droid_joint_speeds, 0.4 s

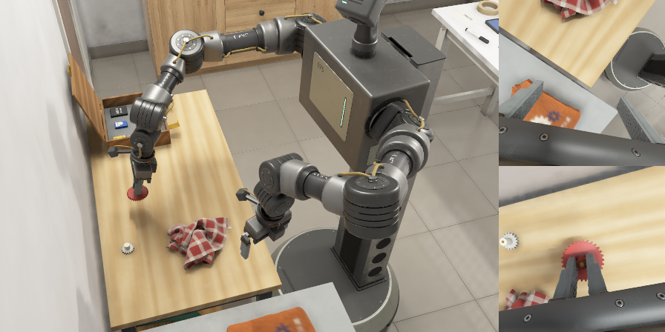R joints 92 11 -111 64 -64 -2 -29, 681 -158 892, 25 -3 -97, -11 -99 0, 15. L joints 118 43 -122 127 -60 8 -83, 440 253 1000, 4 -14 -99, -96 -27 0, 110. Torso joints 750. Base. Camera 802 1008 2111, -28 -65 -71, -92 39 1

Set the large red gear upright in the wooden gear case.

[0.18, 0.56, -0.06, 0.68, 0.02, -0.09, 0.06, 1.00, 0.01, 0.01, 0.00, 0.00, 0.00, 0.01, 0.00, 0.00, -0.004, 0.000, 0.000, 0.000]
